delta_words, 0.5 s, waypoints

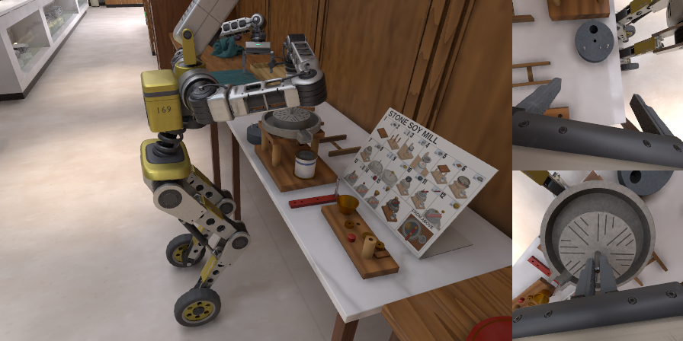R 137 451 1163, 1 100 0, 21 -1 98, 9. L 11 434 1517, -1 92 -39, -100 0 2, 110. Base. Camera 697, 0 54 84, 100 -1 0

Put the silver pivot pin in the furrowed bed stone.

R down 24 close 9 L right 0 open 1 B500500500
